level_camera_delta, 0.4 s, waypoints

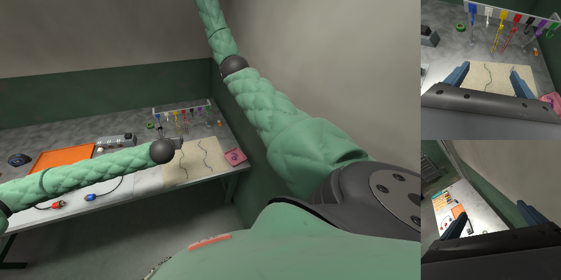R -267 15 936, -85 50 18, 20 0 98, 110. L -191 519 461, -11 59 80, 99 0 14, 90. Camera 721, 0 75 66, 100 0 0

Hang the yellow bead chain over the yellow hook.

done
